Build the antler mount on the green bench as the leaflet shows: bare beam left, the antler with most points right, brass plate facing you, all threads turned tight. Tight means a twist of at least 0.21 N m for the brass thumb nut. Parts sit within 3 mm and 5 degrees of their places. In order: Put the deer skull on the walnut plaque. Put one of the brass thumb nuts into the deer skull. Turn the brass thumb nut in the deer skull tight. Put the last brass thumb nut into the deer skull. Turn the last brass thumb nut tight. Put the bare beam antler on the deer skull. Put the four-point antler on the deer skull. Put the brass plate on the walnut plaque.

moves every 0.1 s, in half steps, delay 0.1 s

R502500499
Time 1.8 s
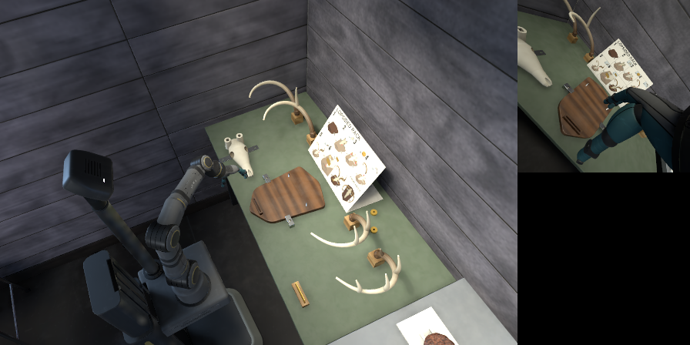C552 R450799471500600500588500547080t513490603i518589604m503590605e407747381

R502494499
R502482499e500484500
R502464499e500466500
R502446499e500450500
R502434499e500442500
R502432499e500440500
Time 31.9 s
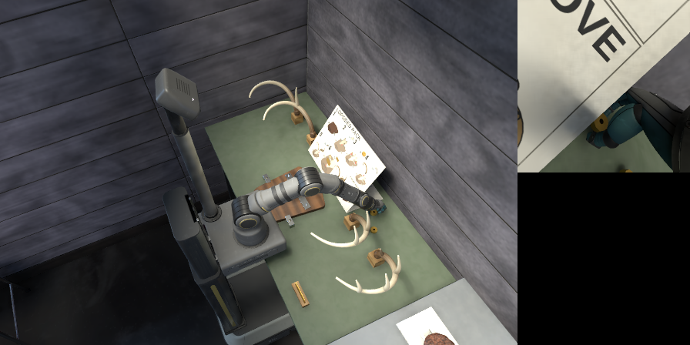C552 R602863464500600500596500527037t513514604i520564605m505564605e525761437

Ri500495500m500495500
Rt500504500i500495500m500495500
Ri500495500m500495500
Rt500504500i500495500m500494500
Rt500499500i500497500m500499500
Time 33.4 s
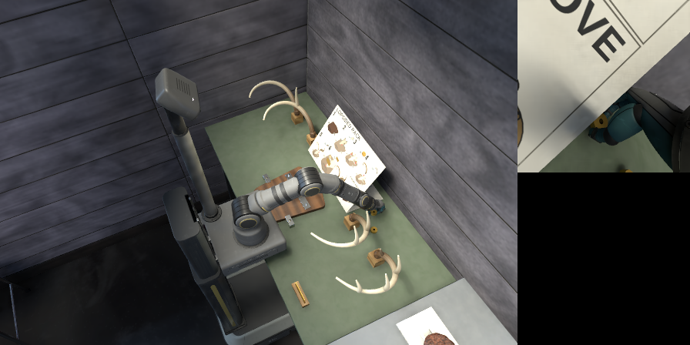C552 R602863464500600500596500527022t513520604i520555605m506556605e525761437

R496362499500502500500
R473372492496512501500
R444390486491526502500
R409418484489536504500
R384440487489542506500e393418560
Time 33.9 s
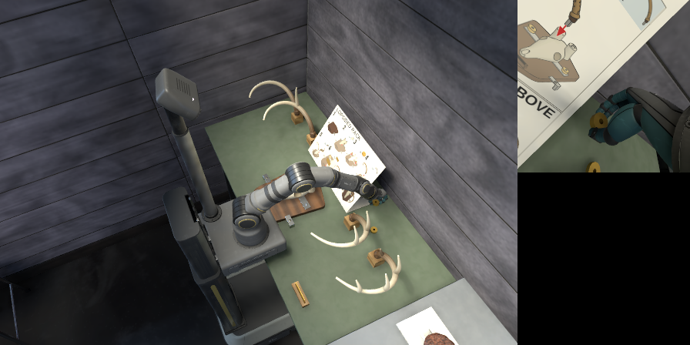C552 R599839463500600499597501523022t513520604i520555605m506556605e515746433

R371462492490544506500e392432554
R363476499492544507500
R359490508495542505500
R359498516497540505500
R360506522499540504500
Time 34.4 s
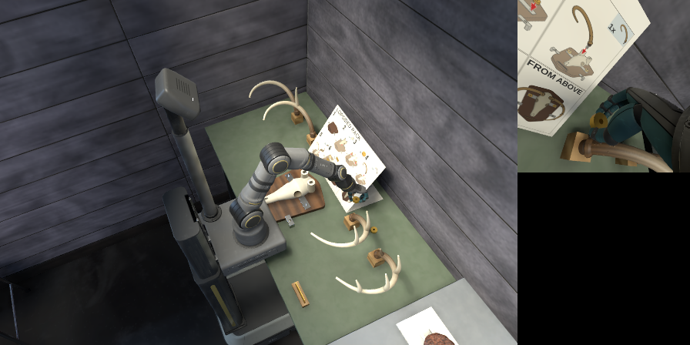C552 R573831462495600493600505493022t513520604i520555605m506556605e492731444

R361512529502540502500
R362518533502542498500
R363524537505542497500
R366532540506542493500
R370540543504542491500
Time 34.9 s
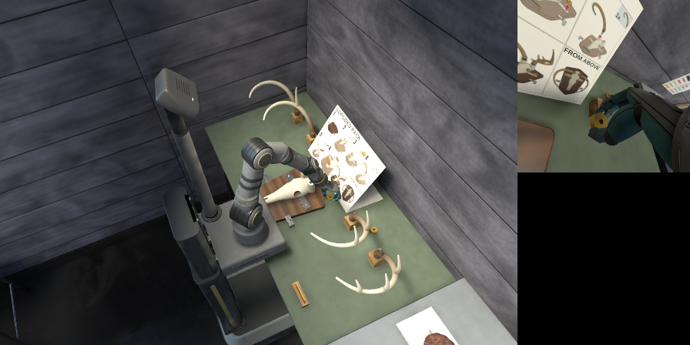C552 R549834467494600496595505470022t513520604i520555605m506556605e482728445

R387560539504538491500
R409574531502530490500
R444564521501520494500
R471540510
hold
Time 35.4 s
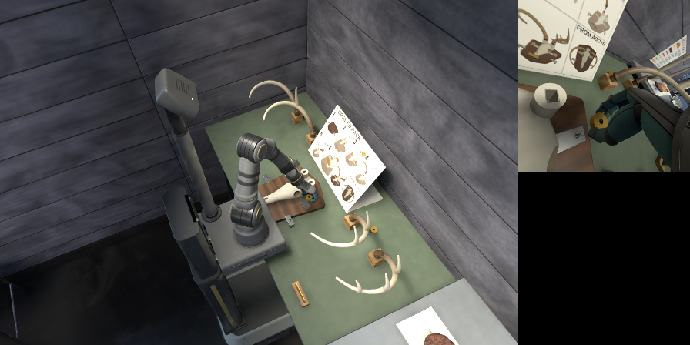C552 R528845475500600500585500448022t513520604i520555605m506556605e478732456

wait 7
R502500498
hold
hold
R502510498
R500520498t502516496m499493498
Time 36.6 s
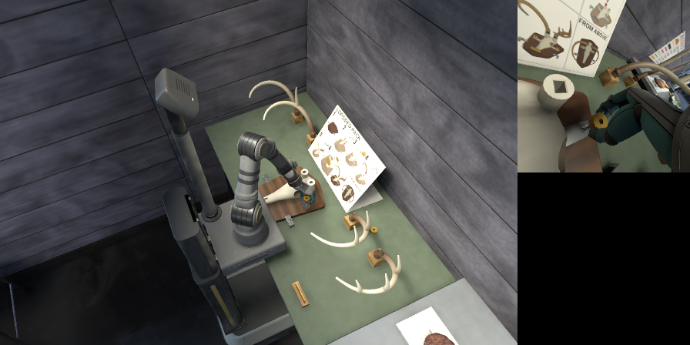C552 R527847475500600500585500447022t513520604i520555605m506556605e478732456

R500526498
R500524498
hold
hold
hold
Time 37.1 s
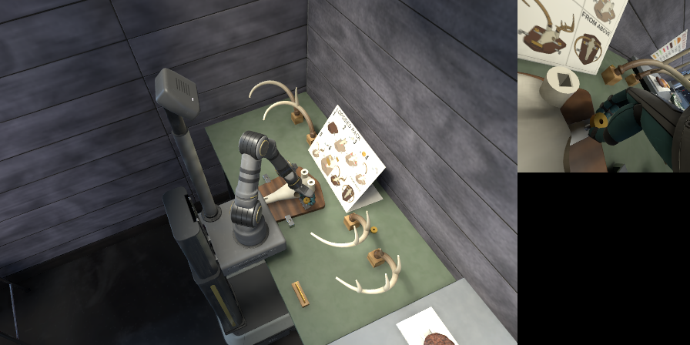C552 R527851475500600500585500447022t514521604i520555605m505556605e479734460

hold
R502502498
R502504498
R502506498
R500510498
R500512498
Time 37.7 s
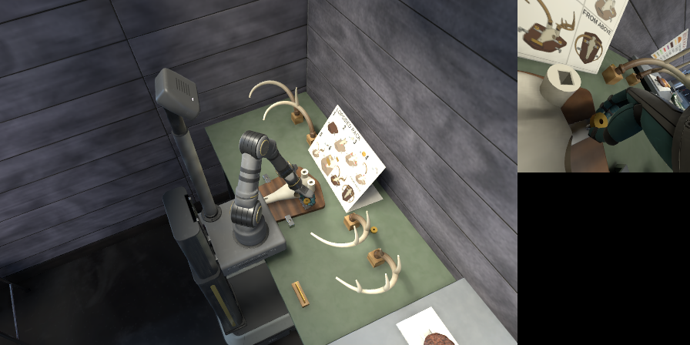C552 R527852475500600500585500447022t514521604i520555605m505556605e479735461

R500514498
R500514500
R502514500
R500516500
R502516498
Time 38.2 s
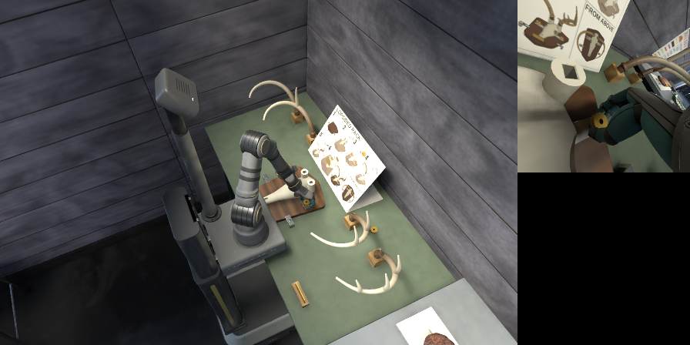C552 R527854475500600500585500447022t514521604i520555605m505556605e479736463

R500514498
R502510498
Rt500516496
R502500498
hold
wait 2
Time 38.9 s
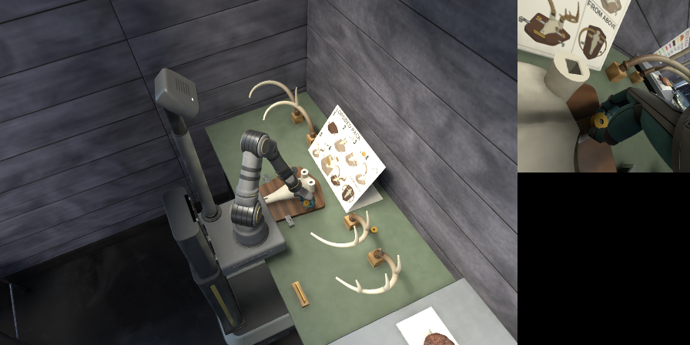C552 R527856475500600500585500447022t513520604i520555605m505556605e480738465

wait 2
Rt500514496i499493498m501494498
Rt500506499i500497500m500498500
Rt500499500i500501500m500501500
Rt500499500
Rt500499500i500502500m500502500
Rt500498500i500502500m500502500
Rt500496500i500505500m500505500
Rt500492500i500509500m500509500
Rt500495500
hold
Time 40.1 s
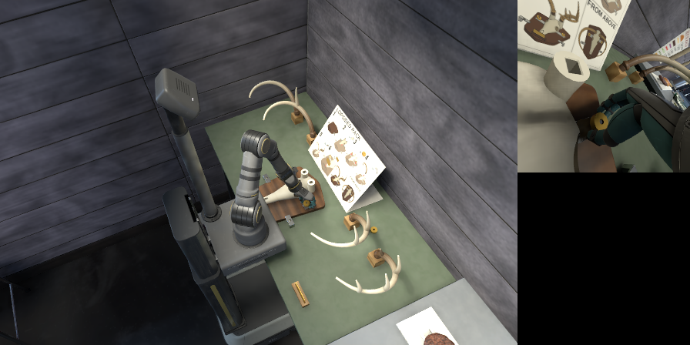C552 R527856475500600500585500447034t513515605i520561605m505562606e480738465

hold
hold
hold
Rm501500500
hold
R500498500
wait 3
R502500498
R505500497
R510500494
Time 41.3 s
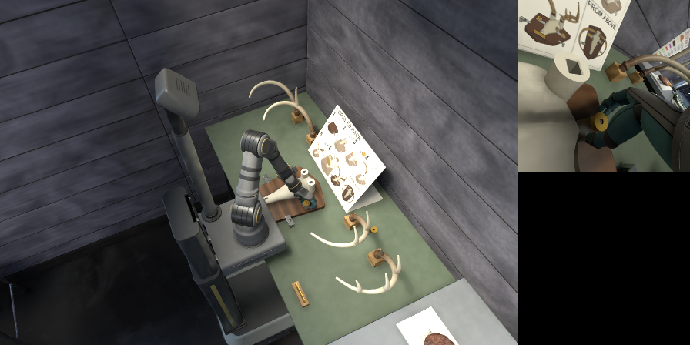C552 R527856475500600500585500447042t513512605i520566605m506567606e480738465

R514500493
R514500491
R516500491
R514500491
R515498495t500502500
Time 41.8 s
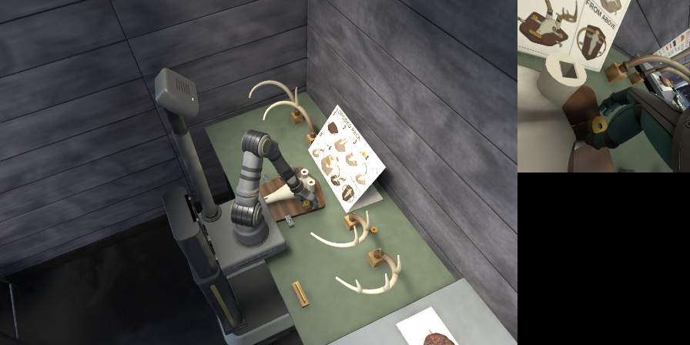C552 R529856474499600500585500447044t513510605i520566605m506567606e480738465

R516498500
R518500504t500506500
R517500506t501508500
R520500504t501510500
R520500500t501511500
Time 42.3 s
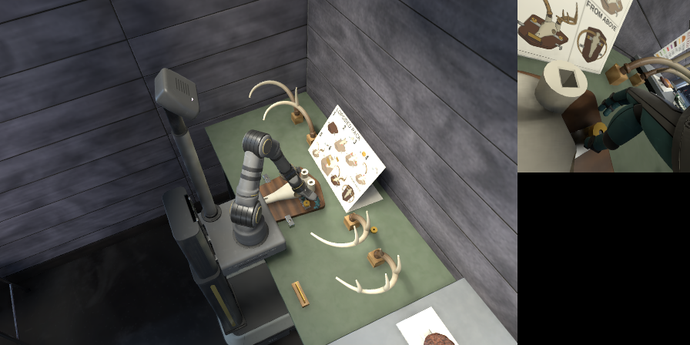C552 R531856475499600500585501447048t512506605i520566605m506567606e482738465

R521500496t501512499
R520500494t501512499
R519500490t499512499
R515498487t497510499
R514498485
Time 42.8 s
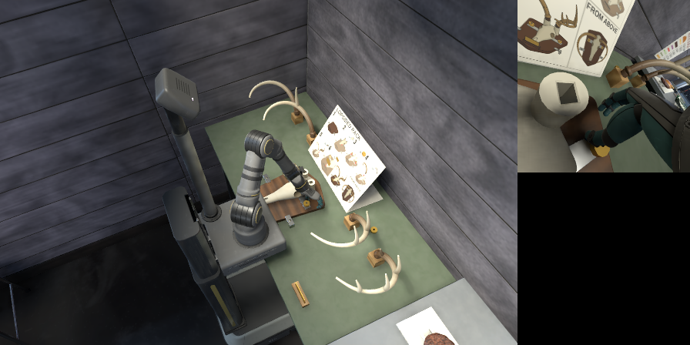C552 R535856475499600500585500447038t516516604i520566605m506567606e483739465

R512498484t495505499
R510500484t495502499
R506500483t494500500
R502500482t494498500
R498500479t495496500
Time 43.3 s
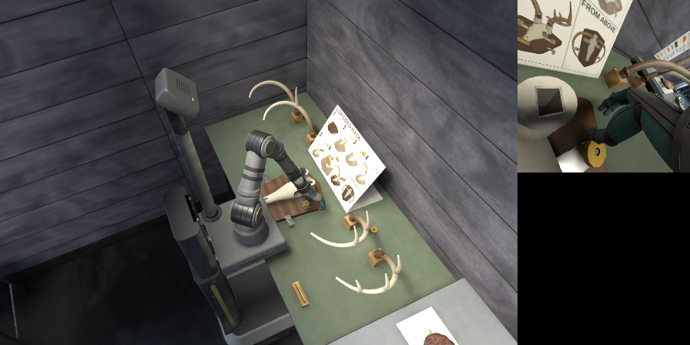C552 R537856472499600500585500447034t514520604i520566605m506567606e484739465

R496500479t495494500
R494500480t495493500
R491500484t494492500
R488502487t494491500
R484502490t495489501
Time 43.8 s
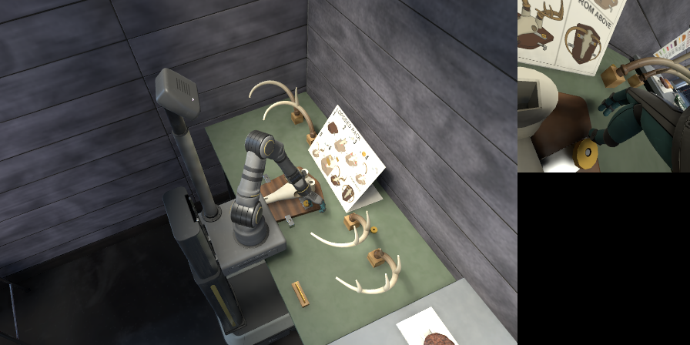C552 R536856469500600500585500447035t512519604i520566605m506567606e484738464

R483502492t496488501
R480500496t498487501
R480500498t500487500
R481500502t502487500
R484502507t504488500
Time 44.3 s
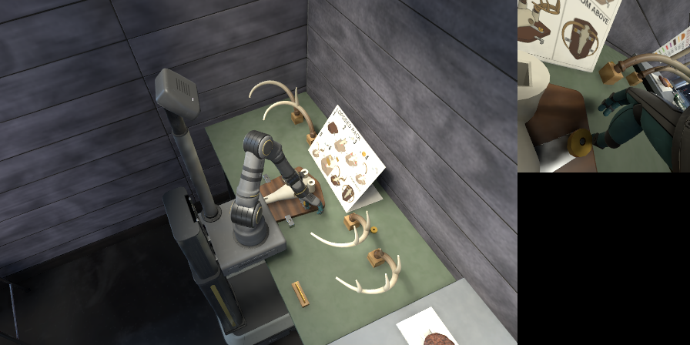C552 R534856467499600500585500447040t507514604i520566605m506567606e482738464

R485502511t506490500
R485500511t507494500
R487500512t508496500
R491500514t509500501
R495500515t509502501
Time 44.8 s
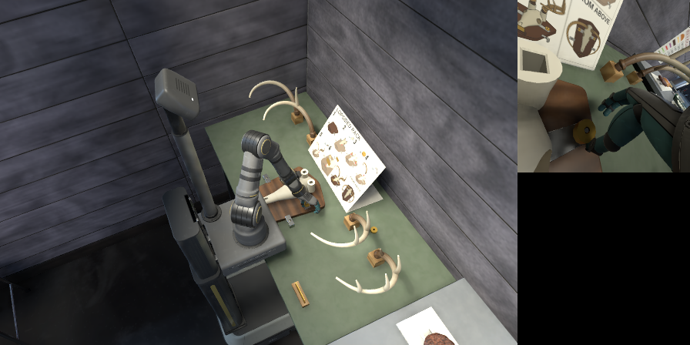C552 R530856469500600500585500447050t509504604i520566605m506567606e481737464

R496500518t508504501
R498500518t508506500
R502500517t507508500
R507500516t507509500
R511500515t506509500
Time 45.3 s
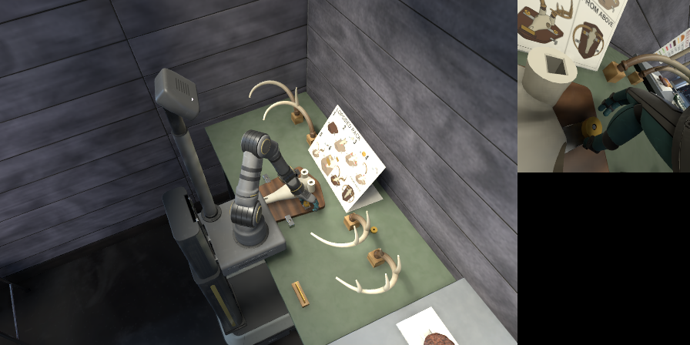C552 R530856472500600500585500447048t514505604i520566605m506567606e480738465

R513500513t505511500
R516500510t503512500
R517500508t501512499
R518500504t499512499
R518500502t498511499
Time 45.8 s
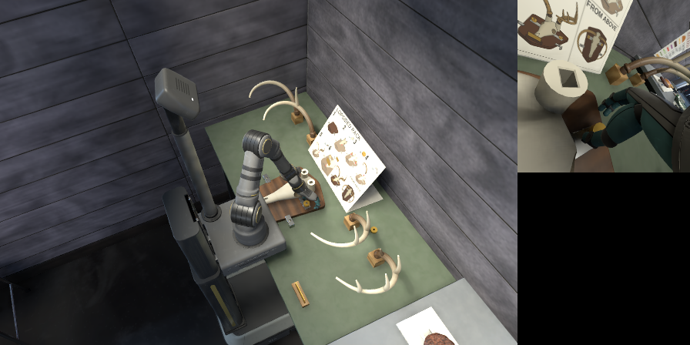C552 R531856475499600500585500447043t518510605i520566605m506567606e481739465

R519498498t496510499
R518498494t495508499
R517500489t494505499
R515500489t494501500
R513500488t494499500
